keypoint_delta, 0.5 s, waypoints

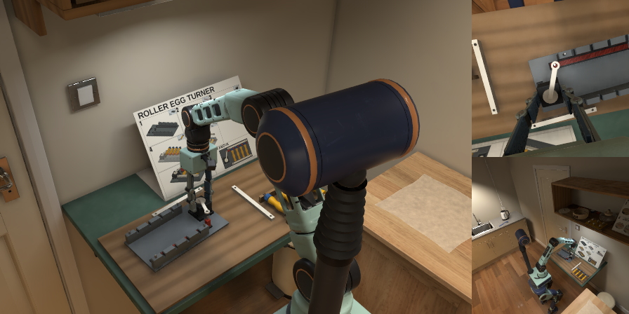R -99 959 1092, 1 99 -11, -72 -8 -69, 49. Camera 1030, 0 59 81, 100 -1 0

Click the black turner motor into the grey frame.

R500505504493499494506500506
